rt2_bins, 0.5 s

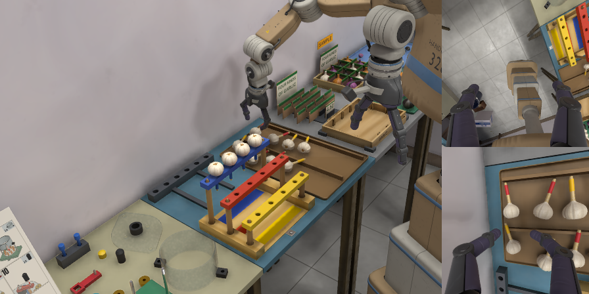R 335 -613 98, -3 -26 -96, -36 90 -23, 51, tips 0 -34 146, 0 34 147. L 399 92 430, 0 0 -100, 0 -100 0, 126, tips 0 75 146, 0 -74 147. Base. Camera 989 771 994, -29 -79 -54, -91 40 -8

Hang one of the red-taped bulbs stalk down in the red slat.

0 117 106 101 103 142 115 150 128 128 128 128 128 128 128 128 128 128 128 128 0 128 128 128 128 128 128 128 128 128
